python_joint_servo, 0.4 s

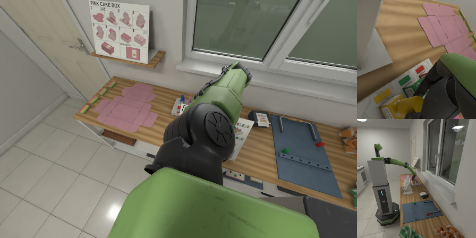R joints -59 71 54 38 42, 126 -663 860, -3 -25 -97, 91 40 -13, 11, tips 14 28 124, 15 63 125, 7 45 63, -10 44 56. Torso joints 820. Base. Head -72 56. Camera 72 -67 1563, 17 -53 -83, -95 -31 0
arm.servo_j([-1.033, 1.232, 0.944, 0.669, 0.738])
arm.gripper.move(0.011)
arm.move_thumb(0.014, 0.028, 0.124)
arm.move_index(0.015, 0.063, 0.125)
arm.move_middle(0.007, 0.045, 0.063)
arm.move_ring(-0.010, 0.044, 0.056)
torso.move(0.820)
base.move(0.000, 0.000, 0.000)
head.move(-1.257, 0.977)

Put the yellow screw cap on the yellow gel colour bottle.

arm.servo_j([-1.050, 1.251, 0.967, 0.555, 1.233])
arm.gripper.move(0.000)
arm.move_thumb(0.015, 0.033, 0.123)
arm.move_index(0.016, 0.059, 0.124)
